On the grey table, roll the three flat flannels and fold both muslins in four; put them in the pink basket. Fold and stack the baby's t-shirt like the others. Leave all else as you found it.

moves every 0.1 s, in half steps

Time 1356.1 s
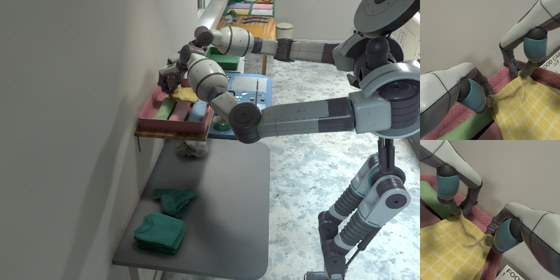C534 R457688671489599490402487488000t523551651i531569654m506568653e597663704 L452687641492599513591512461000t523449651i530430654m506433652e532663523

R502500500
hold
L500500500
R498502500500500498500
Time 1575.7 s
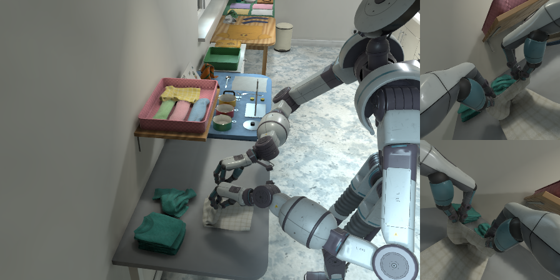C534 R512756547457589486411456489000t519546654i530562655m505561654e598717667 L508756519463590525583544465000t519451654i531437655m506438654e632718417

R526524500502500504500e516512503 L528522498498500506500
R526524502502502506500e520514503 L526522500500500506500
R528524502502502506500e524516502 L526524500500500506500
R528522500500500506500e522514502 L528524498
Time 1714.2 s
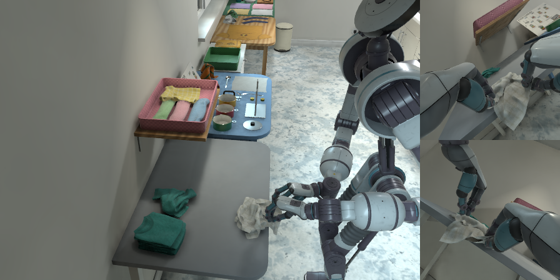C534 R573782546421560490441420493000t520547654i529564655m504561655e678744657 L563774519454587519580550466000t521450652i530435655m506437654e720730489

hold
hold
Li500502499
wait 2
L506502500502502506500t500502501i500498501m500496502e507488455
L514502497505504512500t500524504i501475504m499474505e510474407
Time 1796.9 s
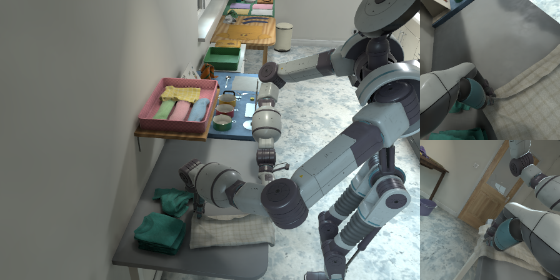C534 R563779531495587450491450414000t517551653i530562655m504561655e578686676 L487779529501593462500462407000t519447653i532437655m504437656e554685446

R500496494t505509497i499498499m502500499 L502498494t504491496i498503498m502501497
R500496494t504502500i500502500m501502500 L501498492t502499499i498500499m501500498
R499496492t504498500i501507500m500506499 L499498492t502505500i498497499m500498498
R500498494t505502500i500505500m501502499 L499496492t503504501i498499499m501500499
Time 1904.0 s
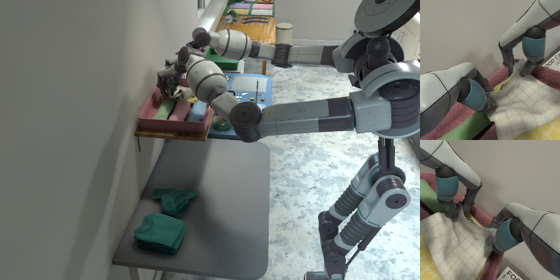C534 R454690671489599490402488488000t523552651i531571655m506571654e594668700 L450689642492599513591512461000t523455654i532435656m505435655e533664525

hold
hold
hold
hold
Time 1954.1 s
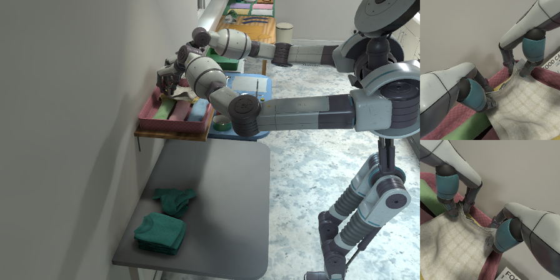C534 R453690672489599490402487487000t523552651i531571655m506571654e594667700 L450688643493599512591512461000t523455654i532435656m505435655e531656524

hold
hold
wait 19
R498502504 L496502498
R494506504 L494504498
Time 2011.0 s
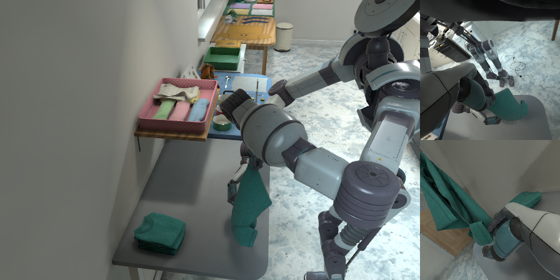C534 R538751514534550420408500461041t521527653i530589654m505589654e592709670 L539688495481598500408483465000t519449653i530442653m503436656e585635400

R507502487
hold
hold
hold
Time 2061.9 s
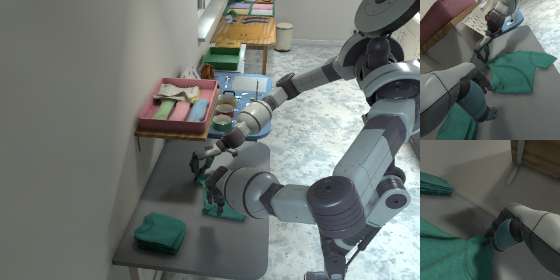C534 R483778593467593483407465491000t518550653i530560654m504560654e603705685 L506753515500600500527500404049t521477653i530407654m506407654e575652408

L537532536500514498500t500498500i500501500
L535532536500514500500t500497500
L537532538500514500500t500501500i500501500m500501500
L537530536500514500500
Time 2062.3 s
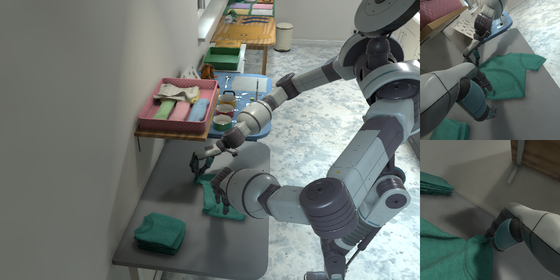C534 R483778594467593483407466491000t518550653i530560654m504560654e603705685 L514760522500600500517499402045t521474653i530409654m506408654e572656411

L537530536500514500500e481512517
L537530536500514500500
L535530536500514500500
L535530536500514500500
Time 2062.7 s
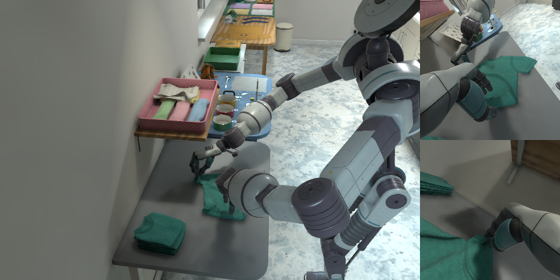C534 R483778594467593483407465491000t518550653i530560654m504560654e603705685 L521766529500600499507499400046t521475653i530409654m506408654e569659415

L537530536502514500500
L534528534502512500500
L524518522500508500500
hold
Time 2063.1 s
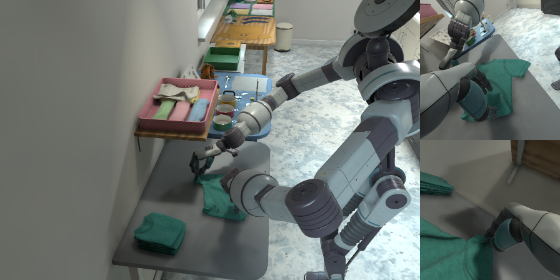C534 R483778594467593483407466491000t518550653i530560654m504560654e603705685 L526771535500600499500499400046t521475653i530409654m506408654e566663419

L500500500
hold
hold
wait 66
L507516510498504498500
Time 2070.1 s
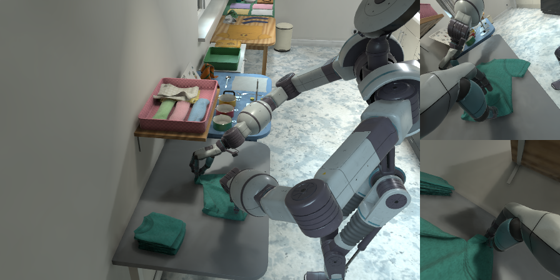C534 R483778594467593483407465491000t518550653i530560654m504560654e603705685 L526771535500600500500500400046t521475653i530409654m506408654e566663419

L511532517498506498500e480512525
L509542519496506500500
L501538512
L503530508
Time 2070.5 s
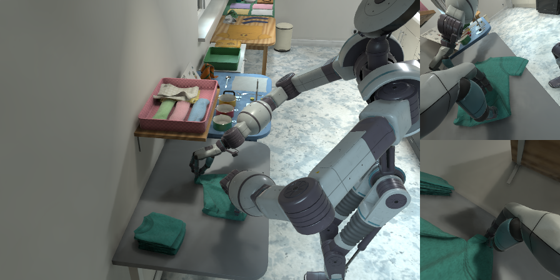C534 R483778594467593483407465491000t518550653i530560654m504560654e603705685 L528778538500600497497497400046t521475653i530409654m506408654e562666424

L502522500502500500500
L500510498
L500504500
hold
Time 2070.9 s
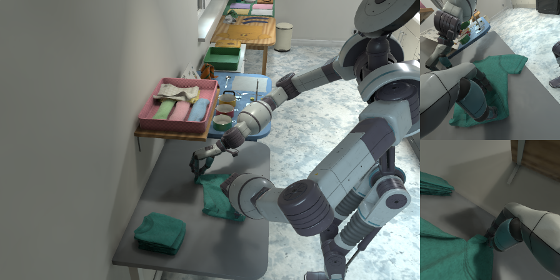C534 R483778593467593483407465491000t518550653i530560654m504560654e603705685 L528781538500600498497498400046t521475653i530409654m506408654e562668424

hold
hold
hold
hold
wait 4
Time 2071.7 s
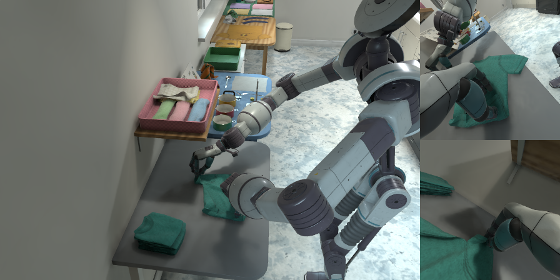C534 R483778594467593483407465491000t518550653i530560654m504560654e603705685 L528781538500600498497498400046t521475653i530409654m506408654e562668424

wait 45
L500502500
L500504498502500500500t500499500m500501500
L500504496t500498500
L500502494502500500500t501491499i500505500m500503500
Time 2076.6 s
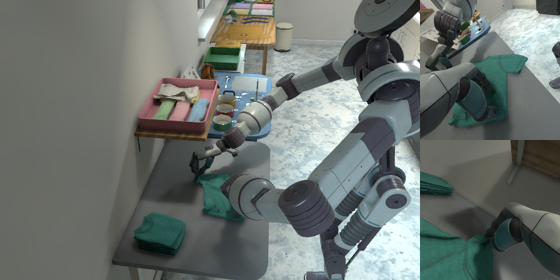C534 R483778594467593483407465491000t518550653i530560654m504560654e603705685 L528781538500600499497499400043t521473653i530409654m506409654e563669424

L500502494t500498500i500502500
L500502494t500497500i500504500m500505500
L500500494t500498500i500504500m500505500
L500500494m500505500
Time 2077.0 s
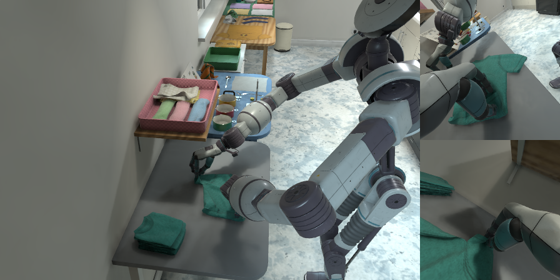C534 R483778594467593483407465491000t518550653i530560654m504560654e603705685 L528781536500600500497500400033t522468653i530415654m506415654e564669423

L500500494t500498500i500504500m500504500
L499500492t500498500i500504500m500505500
L499500492t500498500i500504500
L500500494t499497500i500504500m500504500
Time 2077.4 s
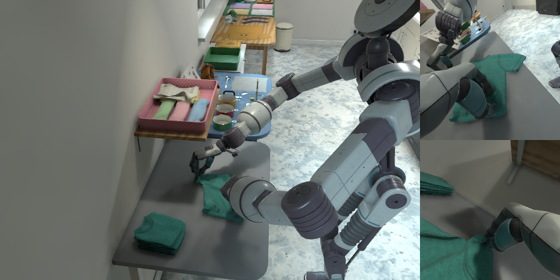C534 R483778594467593483407465491000t518550653i530560654m504560654e603705685 L528781535501600500497500400025t522466653i530420654m506421654e564669422

L500500494i500504500m500504500
L500500494t500498500i500504500m500504500
L500502494t500497500i500504500m500504500
L500502494i500504500m500504500
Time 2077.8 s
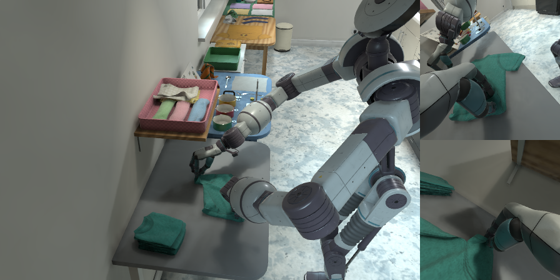C534 R483778594467593483407465491000t518550653i530560654m504560654e603705685 L528781534500600500497500400016t521462653i530425654m506426654e565668421

L499500492502500500500t500497501i500504500m500505500
L499500492504500500500t500498501i500504500m500505500
L499500492t500497500i500504500m500505500
L500500494502500500500t500495500i500505500m500505500
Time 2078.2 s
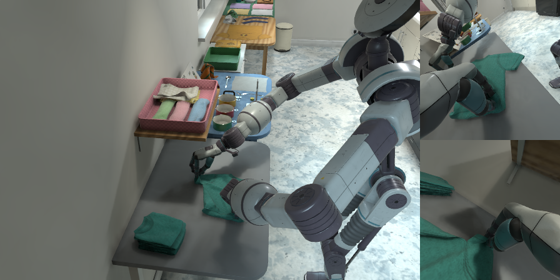C534 R483778593467593483407465491000t518550653i530560654m504560654e603705685 L528781532500600501496501400006t522458653i530430655m506432655e567669420

Li500505500m500505500
Lt500496500i500505500m500505500
Lt500495500i500505500m500505500
Lt500495500i500506500m500505500
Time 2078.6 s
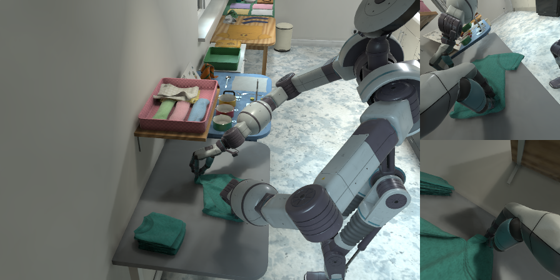C534 R483778594467593483407465491000t518550653i530560654m504560654e603705685 L528781532501600502496502400000t522454654i530434655m506437655e567669420

Lt500494500
Lm500502499
Lt501484495i499511496m500505497
Lt502472489i498519492m501509495
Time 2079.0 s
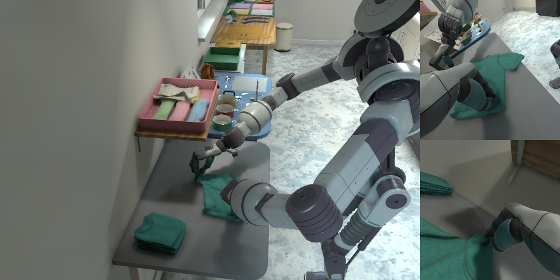C534 R483778594467593483407465491000t518550653i530560654m504560654e603705685 L528781532500600502496502400000t521454655i529436655m506440655e567669420

Lt504464484i498525489m501511494
Lm501510494
hold
hold
hold
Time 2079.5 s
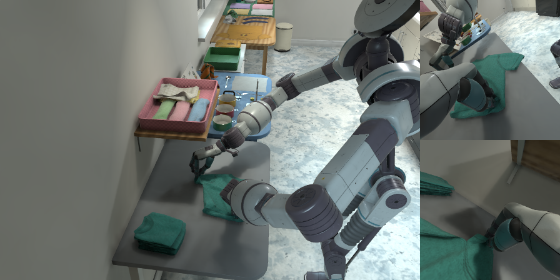C534 R483778594467593483407465491000t518550653i530560654m504560654e603705685 L528781532500600502496502400000t522454654i530437655m506441654e567669420

L502492498
L500484496
L499478492
L499476490
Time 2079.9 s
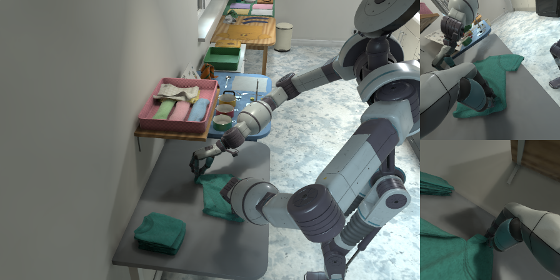C534 R483778594467593483407465491000t518550653i530560654m504560654e603705685 L528778531500600502496502400000t522454654i530437655m506441654e568668418

L499474486e507480485
L497474484e507478485
L497482488
hold
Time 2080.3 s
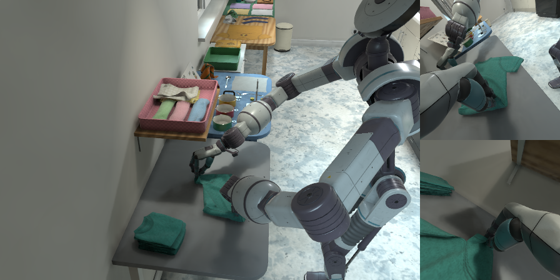C534 R483778594467593483407465491000t518550653i530560654m504560654e603705685 L527774529500600502496502400000t522454654i530437655m506441654e569664416

hold
hold
hold
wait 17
L499492490
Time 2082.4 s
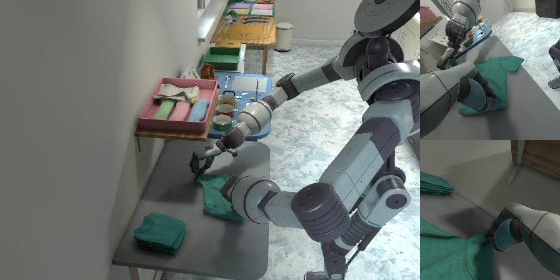C534 R483778594467593483407465491000t518550653i530560654m504560654e603705685 L527774529501600502496502400000t522454654i530437655m506441654e569664416

L496486478
L492484470500502500500
L490490469500504500500
L490496471500504500500
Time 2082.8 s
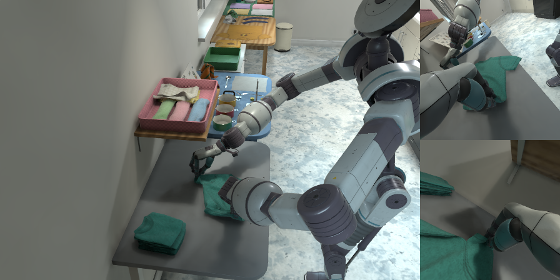C534 R483778593467593483407465491000t518550653i530560654m504560654e603705685 L526771523500600502495502400000t522454654i530437655m506441654e572663413

L488502471500504500500
L490510471500504500500
L490516471500506500500
L490520475500506500500
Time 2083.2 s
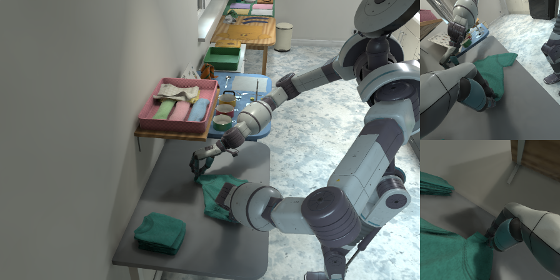C534 R483778594467593483407466491000t518550653i530560654m504560654e603705685 L524773517500600502491502400000t522454654i530437655m506441654e575663411

L489518479
L495514486500502498500
hold
hold
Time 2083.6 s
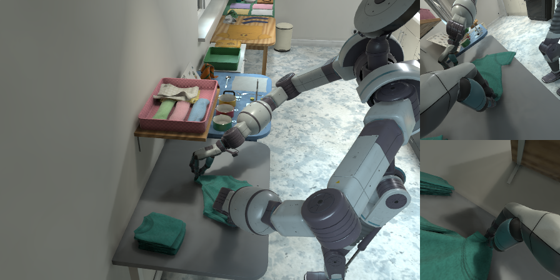C534 R483778594467593483407465491000t518550653i530560654m504560654e603705685 L523775515501600502490502401000t522454654i530438655m506441654e575665411

hold
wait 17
L500506496496504500500i498523490
L499510492494508500500t502471489i498517493m500505497e489496509
L497510492496510500500t501487495i499504498m500497499e491498509
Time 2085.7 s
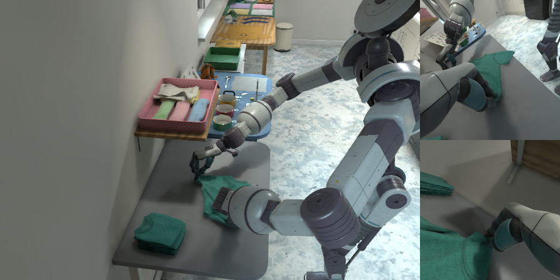C534 R483778594467593483407465491000t518550653i530560654m504560654e603705685 L523776514501600500487500401000t521454654i529437655m506441654e574665412

L497508492500510500500t500494499i501496501m500495501e494500504
L499508490500510500500t501498499i503495500m500491501e498504502
L497506486500510500500t501494499i502493501m499495501
L493502484500508500500t501499498i501490499m499494500
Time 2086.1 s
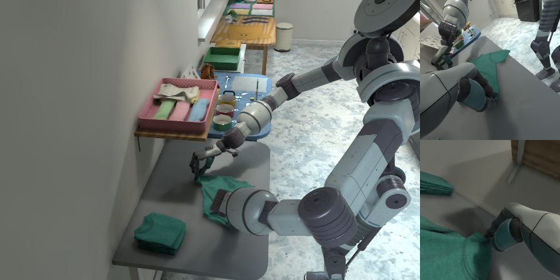C534 R483778593467593483407465491000t518550653i530560654m504560654e603705685 L522777512500600500480500402000t521452654i530432656m506433655e573665413

L493504478500506500500t501498499i501497498m500499500
L490504473t500504500i500498499m500497500
L486500467i499501500
L486496465t500507501i499497501m500495500
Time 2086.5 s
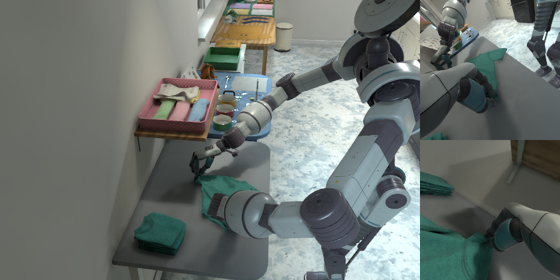C534 R483778594467593483407465491000t518550653i530560654m504560654e603705685 L520778507500600500478500403004t521453653i530428654m506429655e575666412

L485494463t500503500i499500500m500498500
L485488463498494500500t500505500i500497500m500496500
L483480463498488500500t500501500i500500499m500499500e515480483
L480468467500482500500t500504500i500496500m500496500e519472479
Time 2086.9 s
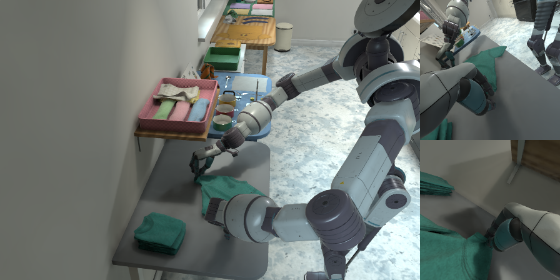C534 R483778594467593483407465491000t518550653i530560654m504560654e603705685 L517776499500600499482500402012t521458653i530426654m506425654e578664409

L478460475500480500500t500506500i500494500m500494500
L485472485500484500500t500509500i500491501m500491500
Lt500511500i500490500m500490500
Lt500511500i500489500m500489500
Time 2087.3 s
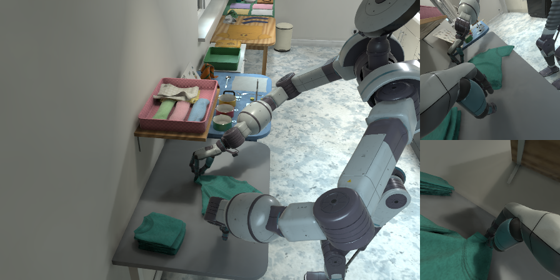C534 R483778594467593483407465491000t518550653i530560654m504560654e603705685 L514770496500600500492500400031t521467653i530416655m506416654e580660406

hold
hold
hold
hold
hold
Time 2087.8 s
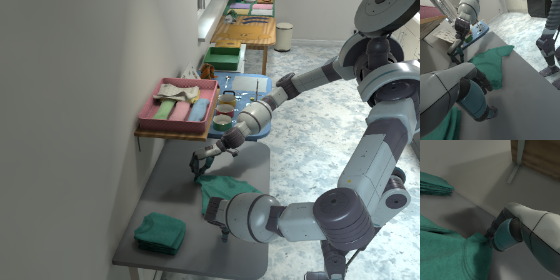C534 R483778594467593483407465491000t518550653i530560654m504560654e603705685 L514770496500600500492500400045t521475653i530409655m505409654e580660406

hold
hold
L489488509500488500500
L477474516500476500500
L469466518500470500500
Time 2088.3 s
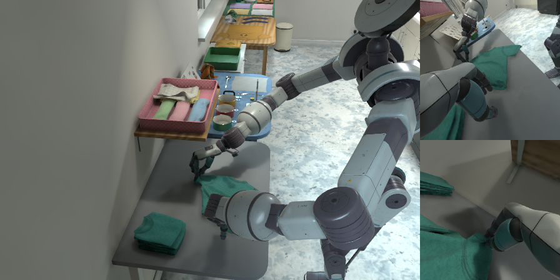C534 R483778593467593483407465491000t518550653i530560654m504560654e603705685 L511767498501600500502500400045t521475653i530409655m505409654e580659406

L471466518500470500500
L473468518500470500500
L471468520500470502500
L471468520500468502500e492476501
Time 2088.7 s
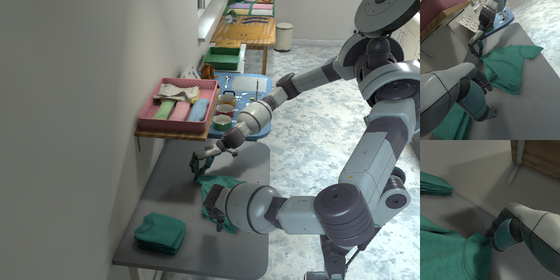C534 R483778593467593483407465491000t518550653i530560654m504560654e603705685 L505761502501600499524499403045t521475653i530409655m505409654e580656406

L473468518500470502500
L483478511502482502500
hold
hold
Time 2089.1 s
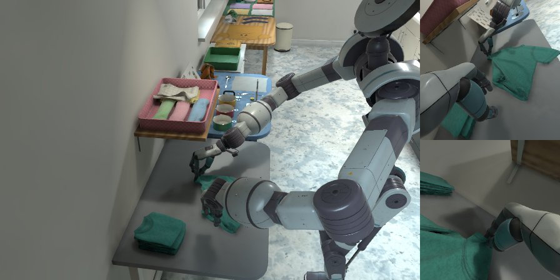C534 R483778594467593483407466491000t518550653i530560654m504560654e603705685 L502757503500600500534500406046t521475653i530409655m505409654e579653406

L500500500500500500500
hold
hold
hold
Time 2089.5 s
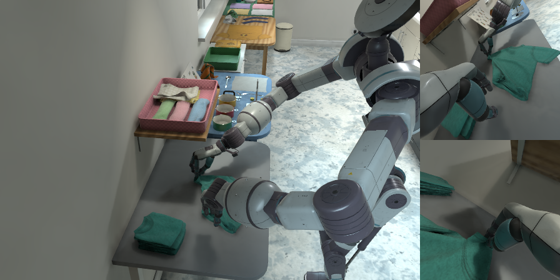C534 R483778594467593483407465491000t518550653i530560654m504560654e603705685 L502757504500600500534500406046t521475653i530409655m505409654e579653406

hold
hold
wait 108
L501508516500488500500
L502514534502474502500
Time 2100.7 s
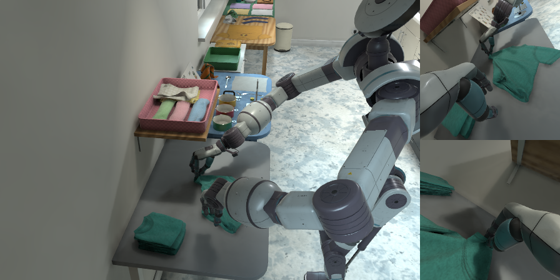C534 R483778593467593483407465491000t518550653i530560654m504560654e603705685 L502758505501600500539500408046t521475653i530409655m505409654e578653406

L505516546502468504500
L505514546502468504500
L505516548504470504500
L505518546504470504500
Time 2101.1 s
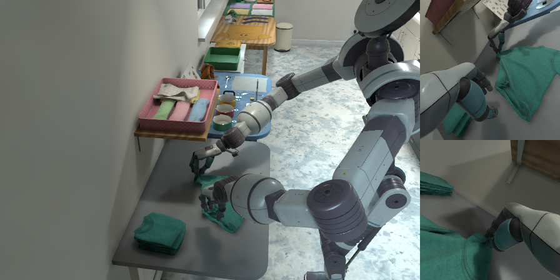C534 R483778594467593483407466491000t518550653i530560654m504560654e603705685 L503761515499600502559503419046t521475653i530409655m505409654e576655408

L505516546504468504500
L505516544504468504500e501550512
L503516544504468506500e501552516
L503518544502470506500
